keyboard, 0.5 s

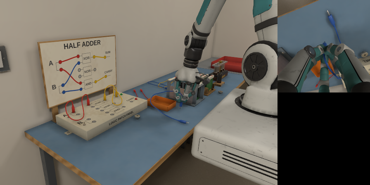R 199 346 856, -11 99 4, -93 -12 35, 7, tips 0 -8 148, 8 0 144, 7 12 149, -6 12 149, -9 0 145. Base. Camera 440, 0 35 94, 100 -1 0

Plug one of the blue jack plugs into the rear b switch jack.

> a3 r85 w8 i1 q2 l3 x7
